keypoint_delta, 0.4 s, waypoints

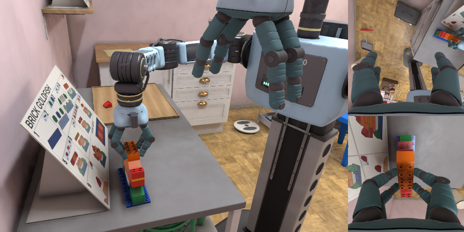R -94 382 558, 1 100 -1, 94 0 33, 25, tips 19 -21 129, 19 20 130, -19 20 130, -19 -21 130. L 96 106 330, 0 100 0, -61 0 79, 112, tips 19 66 131, 19 -66 131, -19 -66 131, -19 66 131. Base. Camera 511, 2 45 89, 100 -4 0

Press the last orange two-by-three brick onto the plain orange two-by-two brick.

R500501500496499499504499502t500498500i500502500m500502500r500498500 L500500500499499500499499500 B500500500
